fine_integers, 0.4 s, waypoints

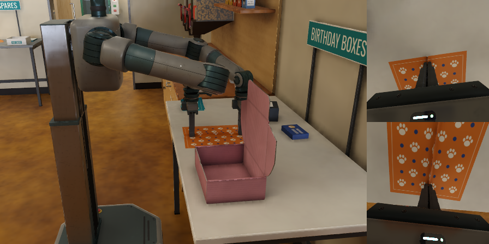R 436 -35 815, 0 0 -100, -4 -100 0, 2. L 668 -44 815, 0 1 -100, -4 -100 -1, 2. Base. Camera 254 -1580 1474, 9 93 -36, 100 -10 -1
43611,-3505,81529,-31390,594,-8,196,66777,-4395,81477,-31342,672,12,180,0,0,0

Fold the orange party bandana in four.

43645,-5362,90358,-31395,614,-13,514,66792,-6193,90368,-31350,567,-8,334,8,-3,-2
